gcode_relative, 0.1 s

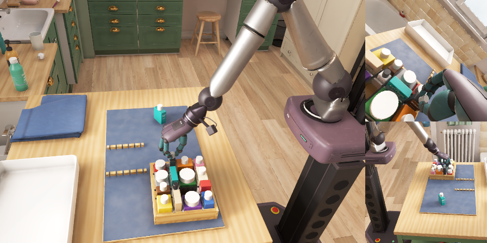R 571 8 128, 2 -2 -100, 99 12 2, 8, tips 14 34 124, 23 56 125, 6 58 125, -10 43 56, -22 42 51. Base. Camera 707 745 872, -17 -76 -63, -98 17 6

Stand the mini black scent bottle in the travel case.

G91 G1 X0.0 Y0.1 Z-2.4 A0.0 B0.0 C0.0 S0.0
